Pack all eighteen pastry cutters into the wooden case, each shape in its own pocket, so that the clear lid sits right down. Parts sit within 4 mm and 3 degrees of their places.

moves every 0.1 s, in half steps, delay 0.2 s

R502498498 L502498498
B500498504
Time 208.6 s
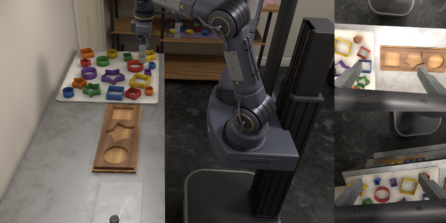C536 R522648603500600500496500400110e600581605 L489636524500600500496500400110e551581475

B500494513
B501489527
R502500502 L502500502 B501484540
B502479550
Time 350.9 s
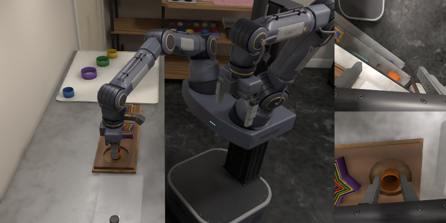C536 R468699461500600500502500400037e503626530 L556636439500600500554500416110e621579484

R502500502500500500509
hold
hold
hold
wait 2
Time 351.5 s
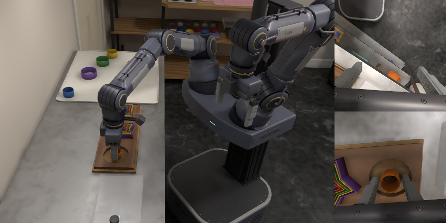C536 R469699461500600500502500400046e503626530 L556636439500600500554500416110e621579484

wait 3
R500482504
R498462504
R493442514
R486436527
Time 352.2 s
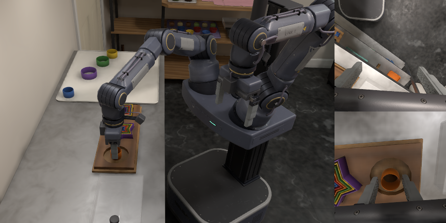C536 R468697461500600500502500400046e503626530 L556636439500600500554500416110e621579484

R468442554
R451460575500500500515
R442476588
R442490590
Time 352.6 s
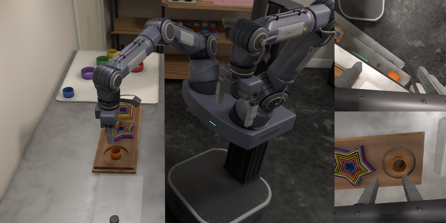C536 R463685469500600500502500400046e502618535 L556636439500600500554500416110e621579484

R442496590
R444498590e470480558
R441498592e470486558
R442498590e474490554
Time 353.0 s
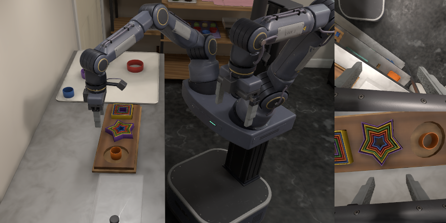C536 R450683488500600500502500400061e497610549 L556636439500600500554500416110e621579484

R441498592
R441498592
R439498592
R439498592
